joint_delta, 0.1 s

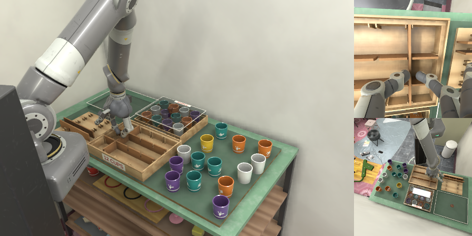R joints 41 47 39 122 -60 30 -34, 518 -24 84, 6 11 -99, 47 88 13, 11, tips 0 -18 176, 30 114 166, 0 16 178, -30 114 166. Torso joints 847. Base. Camera -530 -535 835, 83 21 -52, 22 -98 -5

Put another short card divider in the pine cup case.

R473466503518528477625499t500500500i500512490m500500500r500512490 T499 B500500500
